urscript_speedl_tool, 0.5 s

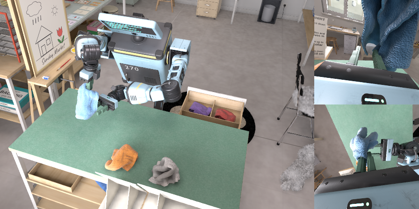R -305 854 1186, -16 98 7, 39 0 92, 6. L -288 1000 1177, -54 -1 -84, -84 -1 54, 36. Base. Camera 2019, 2 63 78, 100 -4 0

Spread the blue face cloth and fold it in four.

speedl(in_tool([0.000, 0.000, 0.000, 0.00, 0.00, 0.00]), a=5) # right
rq_move(238) # right
speedl(in_tool([-0.001, 0.005, 0.057, 0.00, 0.00, 0.00]), a=5) # left
rq_move(171) # left
set_base([0.000, 0.000, 0.000])
